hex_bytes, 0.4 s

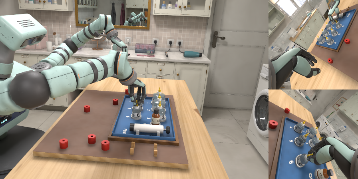R 22 332 801, 4 100 4, 75 -6 66, 2, tips 12 31 104, 19 46 106, 3 44 104. L -66 238 1139, 0 100 0, -91 0 41, 17, tips 12 -25 104, 18 -55 106, 3 -54 105. Base. Camera 425, 1 33 94, 100 -4 0

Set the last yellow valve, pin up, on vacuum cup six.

7FE801804800800800FFF7EF7C28148058418168008008008107E882C7FF8047F2B3C80084E8008017CA7F37FF7B2808800800800
